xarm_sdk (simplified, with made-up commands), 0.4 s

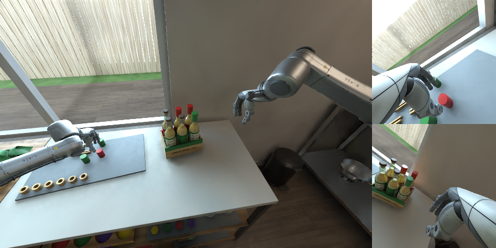R 605 -218 1132, 0 0 -100, 98 18 0, 35, tips 14 25 134, 26 76 136, 7 77 135, -11 44 71. L 644 498 899, 0 -1 -100, -96 -28 1, 46, tips 13 -19 134, 25 -82 135, 6 -82 136, -11 -44 71. Base. Camera 141 2 1487, 76 1 -65, 1 -100 0
right.set_servo_cartesian([604.9, -218.4, 1132.0, 180.0, -0.2, 100.3])
right.set_gripper_position(285)
right.move_thumb(14.4, 25.3, 134.1)
right.move_index(26.0, 75.9, 135.9)
right.move_middle(6.5, 76.6, 135.1)
right.move_ring(-10.9, 43.8, 71.4)
left.set_servo_cartesian([644.4, 498.1, 899.4, 179.7, -0.4, -73.7])
left.set_gripper_position(379)
left.move_thumb(13.4, -19.4, 134.3)
left.move_index(25.4, -82.0, 135.4)
left.move_middle(6.3, -81.7, 135.6)
left.move_ring(-10.6, -43.9, 70.9)
base.move(0.0, 0.0, 0.0)

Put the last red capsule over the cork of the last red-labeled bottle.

right.set_servo_cartesian([604.6, -218.6, 1132.1, 179.9, -0.2, 100.3])
right.set_gripper_position(287)
right.move_thumb(14.1, 25.4, 134.0)
right.move_middle(6.5, 77.3, 135.1)
right.move_ring(-10.9, 43.7, 71.5)
left.set_servo_cartesian([643.5, 497.7, 889.8, 179.9, -0.3, -73.7])
left.set_gripper_position(378)
left.move_thumb(13.1, -19.2, 134.3)
left.move_ring(-10.6, -43.7, 70.3)
base.move(0.1, -0.2, 0.0)
